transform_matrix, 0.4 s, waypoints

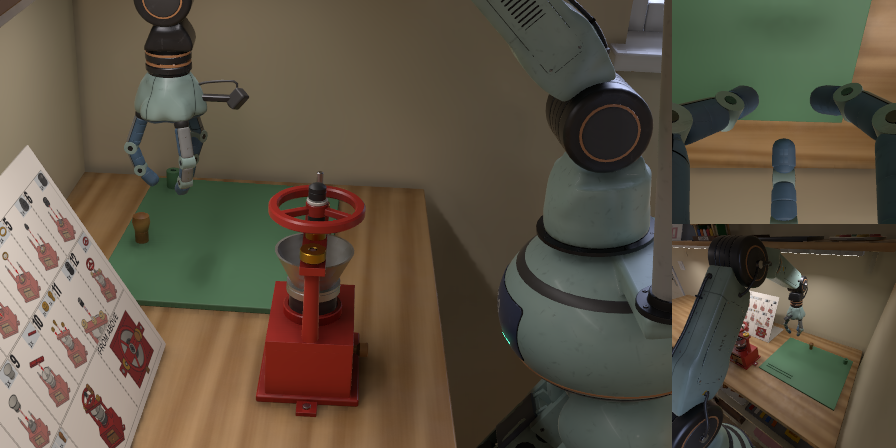R 542 33 152, -1 0 -100, 50 87 -1, 41, tips 0 -28 147, 25 14 147, -25 14 146. Base. Camera 312 1267 692, 0 -90 -44, -100 -3 4
matrix: -0.866 0.500 -0.012 0.542 0.500 0.866 -0.003 0.033 0.009 -0.009 -1.000 0.152; gripper: 0.041; thumb: 0.000 -0.028 0.147; index: 0.025 0.014 0.147; middle: -0.025 0.014 0.146
base: 0.000 0.000 0.000

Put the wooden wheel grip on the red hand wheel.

matrix: -0.866 0.500 -0.005 0.609 0.500 0.866 0.002 -0.043 0.006 -0.001 -1.000 0.087; index: 0.024 0.014 0.147; middle: -0.025 0.014 0.147
